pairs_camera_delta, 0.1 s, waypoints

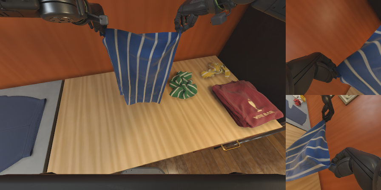R 136 -228 420, 0 31 95, -79 -59 19, 0, tips 14 39 102, 18 50 106, 6 45 104, -11 42 102, -23 43 92. L -142 -227 420, 0 26 96, -10 96 -26, 0, tips 14 -38 102, 19 -48 106, 7 -43 104, -11 -40 102, -23 -42 92. Base. Head 0 54. Camera 1523, 0 -58 -82

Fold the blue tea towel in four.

R: position x=-2 y=+0 z=-1 rotation rx=-0.1 ry=+0.2 rz=+0.7 thumb thumb_x=+4 thumb_y=+32 thumb_z=-24 index index_x=-1 index_y=-26 index_z=-13 middle middle_x=-1 middle_y=-9 middle_z=-5 ring ring_x=+0 ring_y=+1 ring_z=+0 little little_x=-1 little_y=+1 little_z=+0 | L: position x=-2 y=+0 z=+0 rotation rx=+0.2 ry=+0.2 rz=-0.8 thumb thumb_x=+4 thumb_y=-34 thumb_z=-25 index index_x=-4 index_y=+25 index_z=-13 middle middle_x=-2 middle_y=+8 middle_z=-5 ring ring_x=+0 ring_y=-1 ring_z=+0 little little_x=+0 little_y=-1 little_z=+0 | base forward=-32 left=+105 turn_left=+6.9 | head pan=-0.7 tilt=-0.7
